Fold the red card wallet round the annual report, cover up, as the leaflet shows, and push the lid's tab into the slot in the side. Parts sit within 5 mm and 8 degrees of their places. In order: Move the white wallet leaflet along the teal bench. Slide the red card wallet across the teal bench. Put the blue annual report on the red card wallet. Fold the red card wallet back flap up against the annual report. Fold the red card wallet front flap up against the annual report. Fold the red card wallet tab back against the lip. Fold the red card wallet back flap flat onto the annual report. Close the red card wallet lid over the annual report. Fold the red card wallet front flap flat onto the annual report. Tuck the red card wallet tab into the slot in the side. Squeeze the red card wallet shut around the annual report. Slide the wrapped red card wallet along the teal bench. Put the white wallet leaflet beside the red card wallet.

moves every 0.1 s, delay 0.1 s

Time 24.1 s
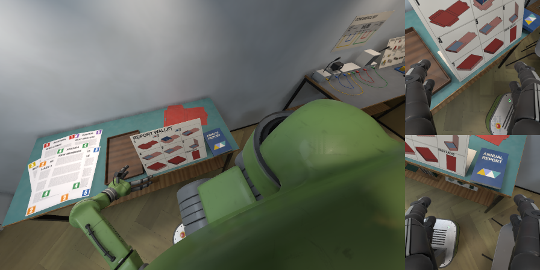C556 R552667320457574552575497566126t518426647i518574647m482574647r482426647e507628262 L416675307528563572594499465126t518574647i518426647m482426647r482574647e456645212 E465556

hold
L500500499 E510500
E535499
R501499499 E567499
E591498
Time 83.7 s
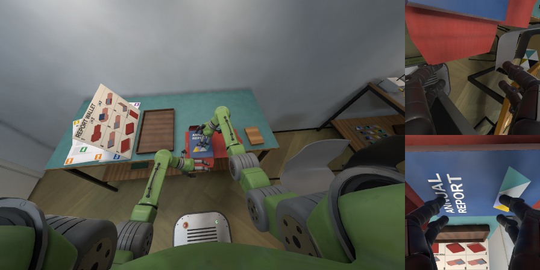C555 R494686373450586496509500400085t518450646i518550646m482550647r482449646e539624300 L497689321567574505574433507095t519555647i518445647m482445647r482555647e450622244 E495555

L500482508
R501507497 L500483509i500502500
L500484511i500503500
L500484511499500500500
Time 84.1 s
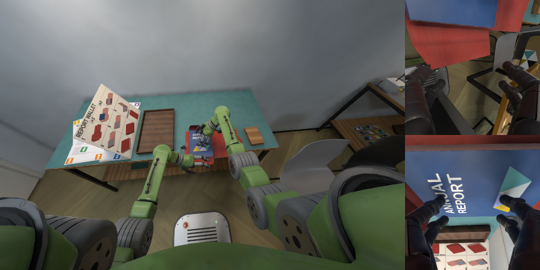C555 R495686374450587495509499400085t518450646i518550646m482550647r482449646e539623302 L496684325567574506574433507096t519555647i518443647m482445647r482555647e450620247 E495555

Ri500499502 L500484512i500504500
Rt501500501 L500486513498501500500
L500487514497501499500
L500489516497501500500
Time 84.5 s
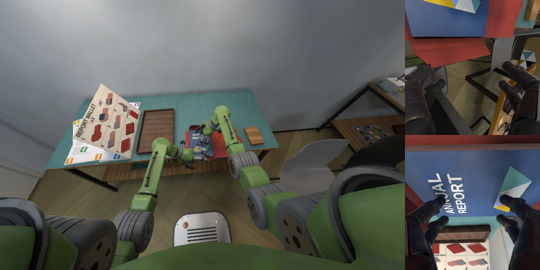C555 R495686374450587495509499400085t518450646i518551646m482550647r482449646e539623302 L496677330567574504574433509095t519555647i518444646m482445647r482555647e450618252 E495555

L499492517497500500500i500503501
L499496517496500500500i500503501
Rt501499500i500498501 L498500517496500500500
L499503517497500500500
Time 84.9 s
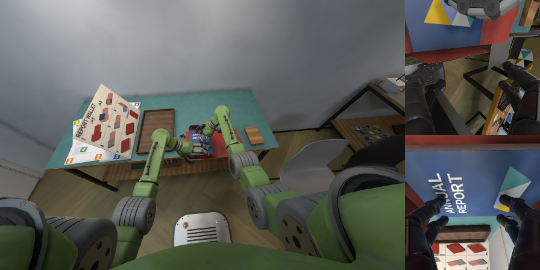C555 R495686374450587495509500400085t518450647i518551647m482550647r482449646e539623302 L496674337567574500573433512094t519555647i518445646m482445647r482555647e450616261 E495555

L499507516496500500500
L499511513496501500500
Rt500500499 L500513511496501500500
Rt500501499 L501510507i500498500
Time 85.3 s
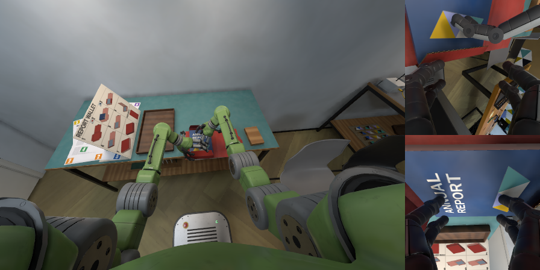C555 R495686374450587495509500400084t519449647i518549647m482550647r482449646e539623302 L495676344567574494573434517091t519555647i518449647m482445647r482555647e450616272 E495555

Ri500500501 L501506502499500499500i500495500
Li500493500
Li500492500
Li500491500
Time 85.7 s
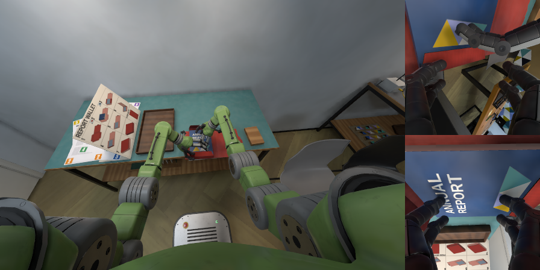C555 R495686374450587495509499400085t519450646i518550646m482550647r482449646e539623302 L495678345568573492573434519088t519555647i518451647m482445647r482555647e450615275 E495555

Rt500500501 Li500490500
L500502498i500490499
Li500489499
Li500488498
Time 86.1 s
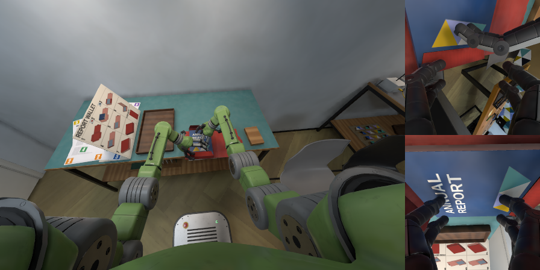C555 R494686374450587495509499400084t519450647i518550647m482550647r482449646e539623302 L495678345568573493573434518090t519555647i518449647m482445647r482555647e450615275 E495555

hold
Li500487498
Li500487498
Li500486498
hold
L500501498i500485497
Rt500501500 L500494496
L500487493i500486497
